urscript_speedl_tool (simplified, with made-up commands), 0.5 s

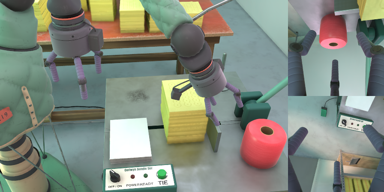R -150 388 536, 0 100 0, 65 0 76, 102. L 214 528 600, 48 88 0, -36 20 91, 80. Camera 705, -1 62 78, 100 1 0

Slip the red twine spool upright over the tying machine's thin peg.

right: speedl(in_tool([-0.001, 0.000, 0.000, 0.00, 0.00, 0.00]), a=5)
right: rq_move(0)
left: speedl(in_tool([-0.059, -0.063, 0.106, -0.01, -0.12, -0.23]), a=5)
left: rq_move(55)
